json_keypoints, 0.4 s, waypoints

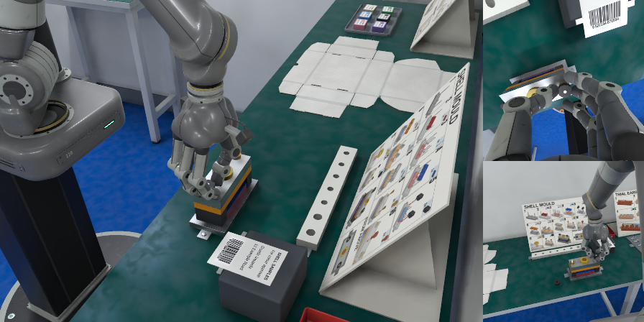R 483 13 114, -3 -7 -100, -31 -95 8, 21, tips 0 -21 175, 30 10 175, 0 24 179, -30 9 175. Camera 870 -525 670, -40 68 -61, 88 47 -5
{"arm": {"points": [486.3, 22.3, 233.6, 489.6, 32.9, 112.3, 476.6, -6.1, 115.6], "thumb": [0.0, -20.6, 175.5], "index": [30.3, 9.5, 174.7], "middle": [0.0, 24.0, 178.7], "ring": [-30.3, 9.0, 174.8]}}

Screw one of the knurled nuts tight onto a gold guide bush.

{"arm": {"points": [491.6, 13.7, 233.0, 494.2, 14.6, 112.3, 469.4, 6.8, 114.6], "thumb": [0.0, -7.6, 170.5], "index": [30.3, 11.6, 175.0], "middle": [0.0, 7.9, 173.6], "ring": [-30.3, 10.8, 175.9]}}
